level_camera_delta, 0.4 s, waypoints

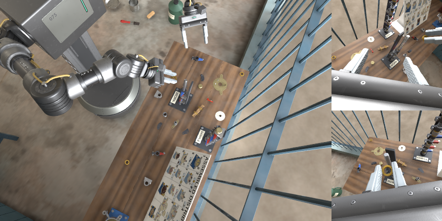R 31 916 388, 76 64 4, 5 0 -100, 24. L 131 884 540, 19 64 -74, -97 0 -25, 80. Base. Camera 2016, 0 97 25, 100 0 0

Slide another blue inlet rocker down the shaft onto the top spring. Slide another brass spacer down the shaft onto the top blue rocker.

R548509503500500500494 L500500499 B500500500
